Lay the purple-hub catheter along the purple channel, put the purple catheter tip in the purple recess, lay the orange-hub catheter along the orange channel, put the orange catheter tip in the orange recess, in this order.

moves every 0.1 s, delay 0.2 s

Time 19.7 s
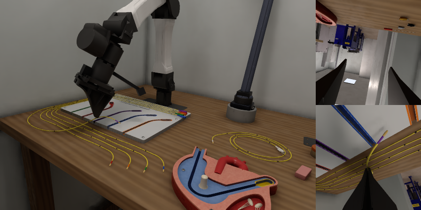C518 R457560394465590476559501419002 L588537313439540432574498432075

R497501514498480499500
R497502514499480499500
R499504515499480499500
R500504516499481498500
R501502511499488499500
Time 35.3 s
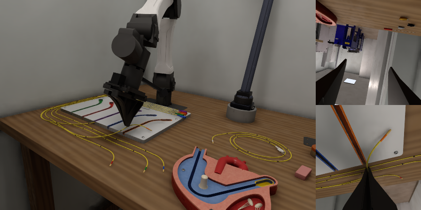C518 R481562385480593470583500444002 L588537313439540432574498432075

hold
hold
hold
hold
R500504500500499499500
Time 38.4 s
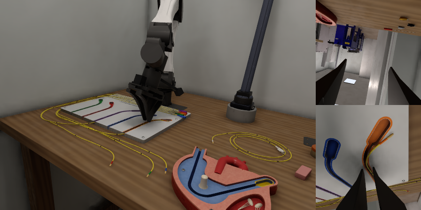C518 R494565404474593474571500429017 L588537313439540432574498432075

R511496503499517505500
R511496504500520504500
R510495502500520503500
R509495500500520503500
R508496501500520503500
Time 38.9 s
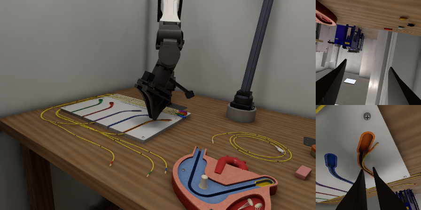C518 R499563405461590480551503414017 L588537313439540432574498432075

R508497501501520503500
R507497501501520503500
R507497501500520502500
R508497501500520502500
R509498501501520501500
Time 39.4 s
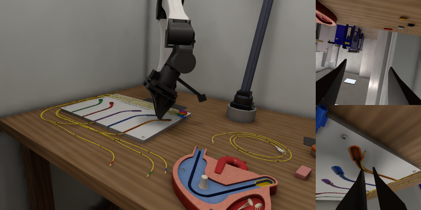C518 R503562406454588495519505402017 L588537313439540432574498432075

R511498501501520501500
R511498502500520500500
R510498501500518500500
R506499500501512500500
hold
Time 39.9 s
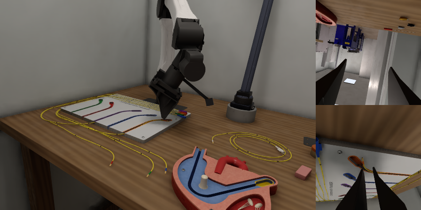C518 R507561407453588511485505401017 L588537313439540432574498432075

R503499500
hold
R503500500
R501503503500496502500
R500507506500492504500
R499510507501493504500
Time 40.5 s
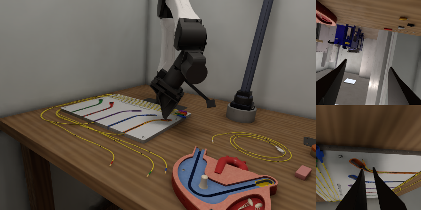C518 R508561407453587514479505402017 L588537313439540432574498432075

R498509505
R499507502
R500507501501499501500
R500507501501499501489
hold
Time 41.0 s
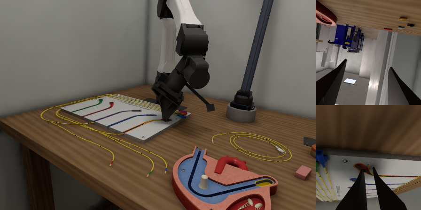C518 R508564409450586512484505401017 L588537313439540432574498432075

hold
hold
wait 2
R500504501499499494500
R501502501498497488500
R501502504498494487500
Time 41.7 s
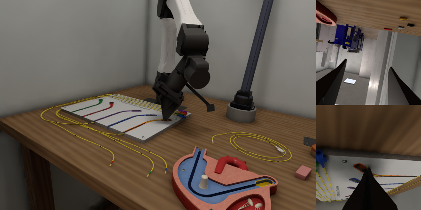C518 R507564409451586512485505401002 L588537313439540432574498432075

R500502506498492490500
R499502508499491494500
R498502508500492496500
R499502506500494498500
R499501505
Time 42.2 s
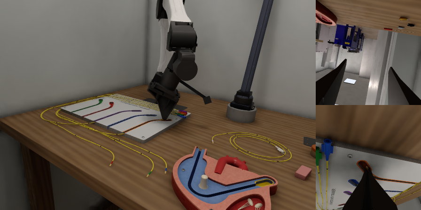C518 R507565411462592504497503400002 L588537313439540432574498432075

hold
hold
hold
R502503501500497502500
R503505500501495505500
R502505501
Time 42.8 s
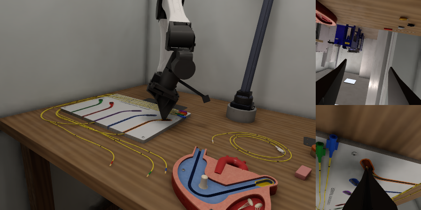C518 R507565411461592502502503400002 L588537313439540432574498432075

R501506502501498502505
hold
R500502501
R501493501500499502500
R501483499499499502500
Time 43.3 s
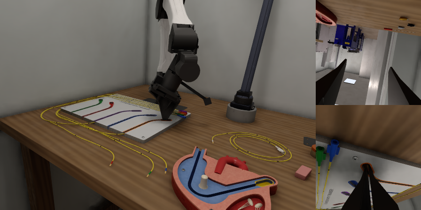C518 R508566411459591502504504400005 L588537313439540432574498432075

R500476498499497502500
R499473499499494503500
R499473501499489505500
R500472502498485507531
R503471503497484508500
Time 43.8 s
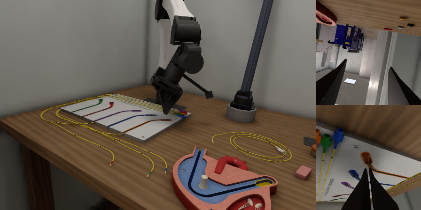C518 R508558412455589499511504401005 L588537313439540432574498432075

R507471504497485510531
R512471505497486512500
R516473506497488513500
R512481505497493510500
hold
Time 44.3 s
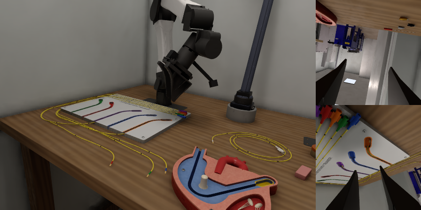C518 R513545414443580482535504406040 L588537313439540432574498432075

hold
R499497499
hold
hold
hold
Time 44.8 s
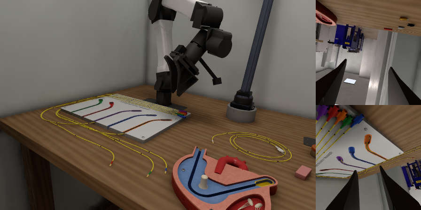C518 R514544415441578480537504407040 L588537313439540432574498432075

hold
hold
hold
hold
hold
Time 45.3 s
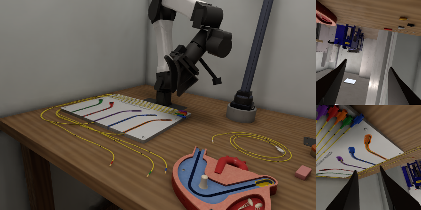C518 R514544415441578480537504407040 L588537313439540432574498432075

done
